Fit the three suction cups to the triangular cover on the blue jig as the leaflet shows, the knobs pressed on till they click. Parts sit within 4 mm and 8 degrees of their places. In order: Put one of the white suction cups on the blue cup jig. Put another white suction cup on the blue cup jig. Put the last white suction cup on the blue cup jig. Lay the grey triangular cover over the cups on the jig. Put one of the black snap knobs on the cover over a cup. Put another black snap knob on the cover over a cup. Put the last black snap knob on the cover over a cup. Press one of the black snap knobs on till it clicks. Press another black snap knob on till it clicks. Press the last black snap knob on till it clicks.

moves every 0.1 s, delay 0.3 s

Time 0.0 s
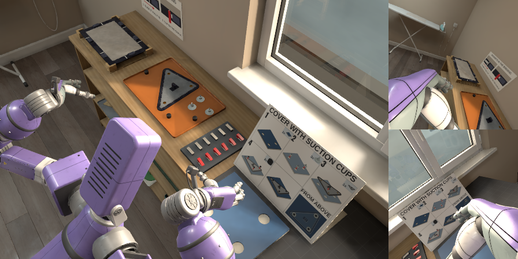C549 R513713384500559581595525482096t515488623i521606624m504606625r487607622e520723298 L394716481569555547564483425096t515512623i521394624m504394625r487393622e322736427

hold
R500498500 L500499500
R499494500e502498504 L499495500e498492494
R499489499e503495506 L499490499e496485491
R499485499e502490505 L499484499e495479491
R500481500e501485505 L500480499e496475492
R500476500e500483506 L500476500e497472494
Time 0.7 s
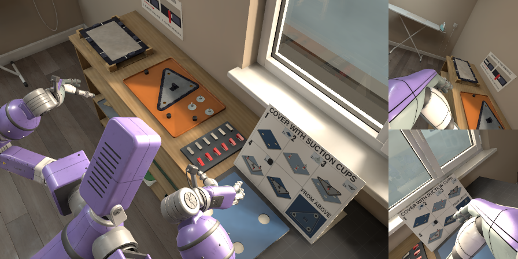C549 R513712384500559581595525482096t515488623i521606624m504606625r487607622e520722298 L394715481569555547564483425096t515512623i521394624m504394625r487393622e322735427

R500476500e500483506 L500476500e497474495
R500480500e500484504 L500480500e497478496
R500482500e499485502 L500482500e497480497
R500481500501500499500e499484501 L500482500e497480498
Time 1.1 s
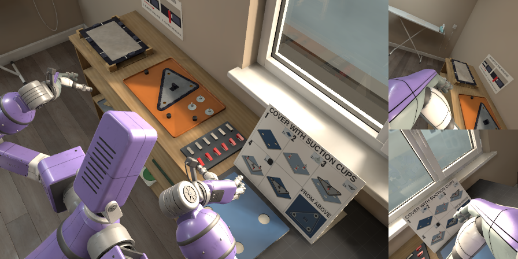C549 R512703383500559581595525482096t515488623i521606624m504606625r487607622e520717301 L394706481569555547564483425096t515512623i521394624m504394625r487393622e321724423

R500482500e499484501 L500482500500500499500e497480498
R500481500e499483502 L500481500e497478498
R500479500e499481502 L500479500e498476498
R500477500e498479502 L500477500e498474498
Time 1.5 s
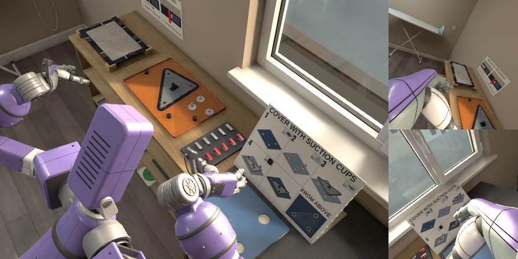C549 R512695383500558581595525482096t515488623i521606624m504606625r487607622e520710302 L394698481569555547564483425096t515512623i521394624m504394625r487393622e320715422

R500477500e498479501 L500477500e498475498
R500479500e498480501 L500479500e498477498
R500479500e498480501 L500479500e498477499
R500479500e498480501 L500479500e498477499
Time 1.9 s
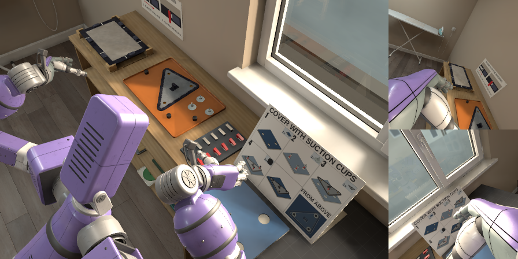C549 R512686383500558581595525482096t515488623i521606624m504606625r487607622e520702303 L394689481570554547564482425096t515512623i521394624m504394625r487393622e319705421

R500477500e498479501 L500477500501500500500e498476499
R500477500e498478501 L500477500e498475499
R500477500e498478501 L500476500e498474499
R499475500e497477500 L500475500e498473499
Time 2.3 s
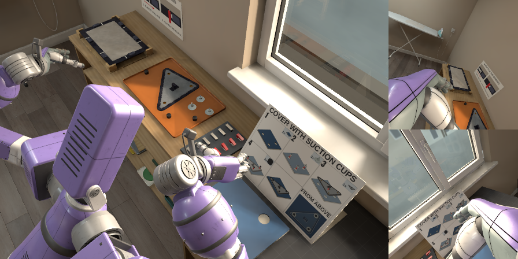C549 R512676383500558581595525482096t515488623i521606624m504606625r487607622e519694303 L394680481570554547564482425096t515512623i521394624m504394625r487393622e318695421

R499478500e497479500 L500478500e498475499
R500479500e497480499 L500479500e498476499
R500480500e497480499 L500480500e497476499
R500479500e497480498 L500479500e497475500
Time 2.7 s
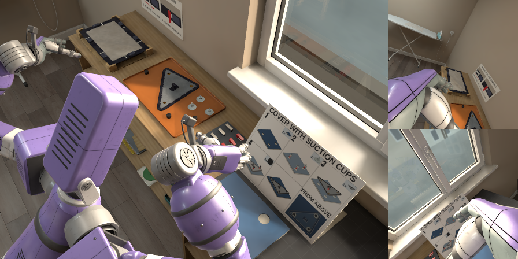C549 R512666383500558581595525482096t515488623i521606624m504606625r487607622e518684303 L394670481570554547564483425096t515512623i521394624m504394625r487393622e318684420

R501480500e496480498 L500481500e497475500
R501483500e496482497 L500483500e496475500
R501489501e496486495 L501488501e496477500
R502494501 L502493501499500500500e497483500
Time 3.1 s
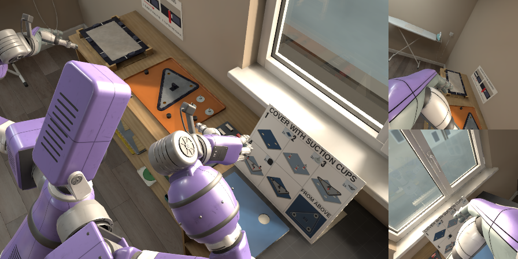C549 R512658383500558581595525482096t515488623i521606624m504606625r487607622e517676303 L394661481570554547564483425096t515512623i521394624m504394625r487393622e317674420

R502500501499500501500 L502499501499500501500e500492500
R501501500
hold
hold
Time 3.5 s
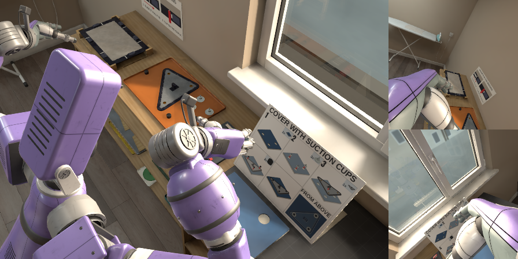C549 R513654384500558581595525482096t515488623i521606624m504606625r487607622e515670301 L394657481569555547564483425096t515512623i521394624m504394625r487393622e315664420

hold
hold
B500503495
B500508488
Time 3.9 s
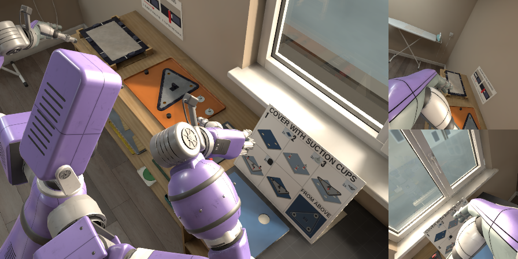C549 R513654384500559581595525482096t515488623i521606624m504606625r487607622e515670301 L394657481569555547564483425096t515512623i521394624m504394625r487393622e315664420

B500513480
B500518472
B500523464
B500528457
B501531453
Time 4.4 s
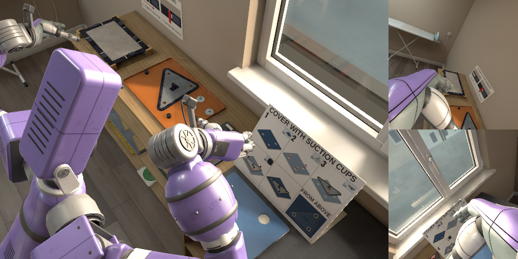C549 R512654382502559581594525479096t515488623i521606624m504606625r487607622e512670300 L397657483571555545562483423096t515512623i521394624m504394625r487393622e316664425

B501535448
B501536445
B501537442
B501538440
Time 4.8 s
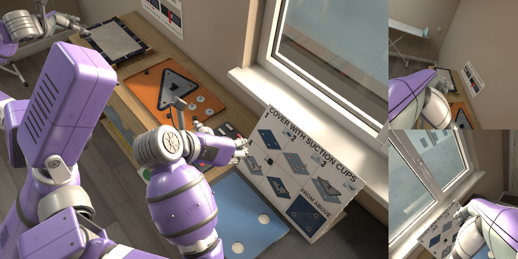C549 R509654378512559580591525468096t515488623i521606624m504606625r487607622e499670297 L406657493575555536552483417096t515512623i521394624m504394625r487393622e319664444

B501538442
B501538442
B501536445
B501533449
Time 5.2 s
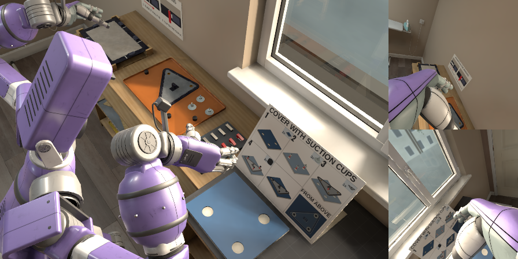C549 R504654374525559577585525454096t515488623i521606624m504606625r487607622e481670295 L422657503580555523538483409096t515512623i521394624m504394625r487393622e328664469

B501530454
B501526459
B500522466
B500517474
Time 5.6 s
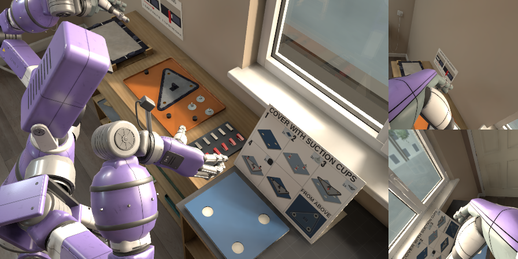C549 R499654371537559572577525441096t515488623i521606624m504606625r487607622e463670296 L438657512583555510523483404096t515512623i521394624m504394625r487393622e340664493

B500512482
B500506490
hold
hold
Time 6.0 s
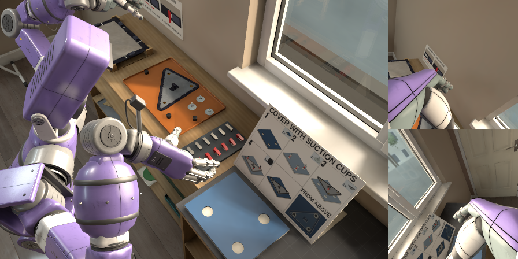C549 R495654369544559568570525433096t515488623i521606624m504606625r487607622e452670298 L449657515584555502513483402096t515512623i521394624m504394625r487393622e350664507

hold
hold
hold
hold
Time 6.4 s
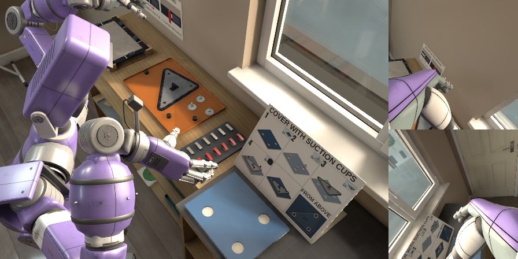C549 R495654368545559567569525432096t515488623i521606624m504606625r487607622e450670298 L451657515584555500511483402096t515512623i521394624m504394625r487393622e351664509

R500500500
hold
hold
L501500500
L504499499502501500500
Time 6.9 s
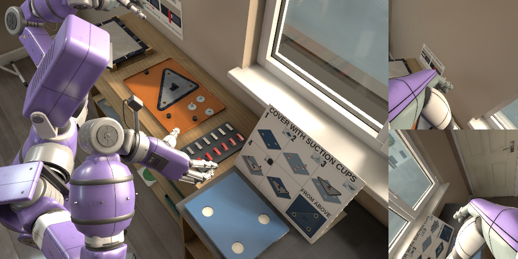C549 R495654368545559567569525432096t515488623i521606624m504606625r487607622e450670298 L451657515584555500511483402096t515512623i521394624m504394625r487393622e351664509

L510498497504504501500
L518497495506507502500e515496509
L526496493509510503500e523495513
L533495490511512503500e529494516
L538497487513514503500e534496518
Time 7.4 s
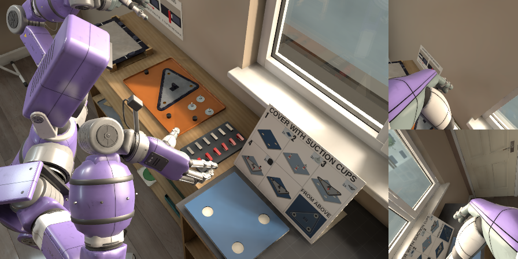C549 R495654368545559567569525432096t515488623i521606624m504606625r487607622e450670298 L454656514583556499508487401096t515512623i521394624m504394625r487393622e353663509

L544499484514517502500e540499520
L548502483514518502500e545504520
L550505481514519501500e549510520
L550510481513519500500e550518518
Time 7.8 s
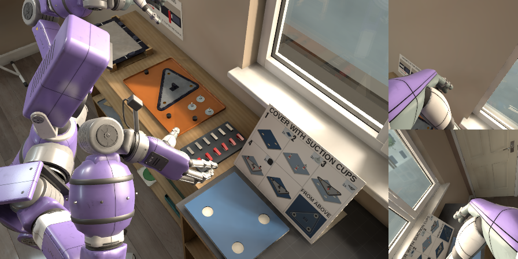C549 R495654368545559567569525432096t515488623i521606624m504606625r487607622e451670298 L468655510579561494490504401096t515512623i521394624m504394625r487393622e364661516

L549514483512518499500e549527517
L548520486511517498500e549537514
L545525491509515497500e545546511
L540531499508512497500e539554507
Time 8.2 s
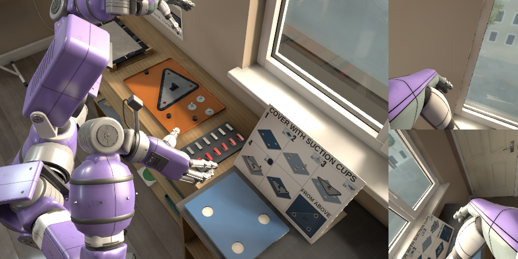C549 R495654368545559567569525432096t515488623i521606624m504606625r487607622e450670298 L489658502575564485463522410096t515512623i521394624m504394625r487393622e384664524

L536538507506508497500e532561501
L532551514498503497500e523566496
L526563519490499499500e509567492
L519573522486496501500e500567487
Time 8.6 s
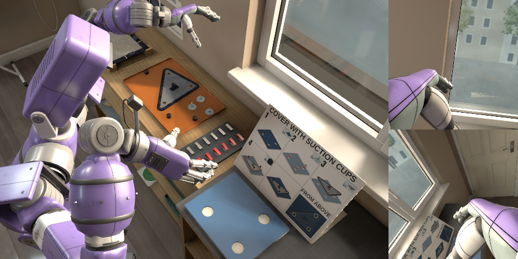C549 R495654368545559567569525432096t515488623i521606624m504606625r487607622e450670298 L507669500573565479447535423096t515512623i521394624m504394625r487393622e402681529

L510577524487493502500e492564483
L501578526488491503500e484558480
L492577527490490504500
L485577527491489505500
